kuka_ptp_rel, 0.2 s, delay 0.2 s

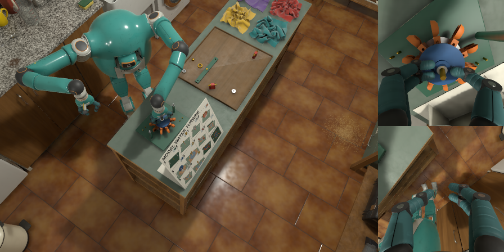R joints 89 95 -50 122 -71 97 -27, 387 -312 175, 1 0 -100, -18 -98 -1, 30, tips 0 -24 146, 12 23 147, -12 23 147. L joints 124 32 -105 69 -63 75 137, 559 30 75, -2 5 -100, 12 99 5, 26, tips 0 25 131, 12 -18 131, -12 -18 131. Torso joints 441. Base. Camera 1248 -169 1520, -37 20 -91, 44 90 2

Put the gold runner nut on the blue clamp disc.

R: GRIP(29.9)
L: PTP_REL {A1 0.09, A2 -0.13, A3 -0.06, A4 -0.11, A5 -0.04, A6 0.19, A7 0.04}
L: GRIP(35.5)
L: SET_thumb({thumb_x 0.0, thumb_y -2.2, thumb_z -1.0})
L: SET_index({index_x 0.0, index_y 0.5, index_z -0.9})
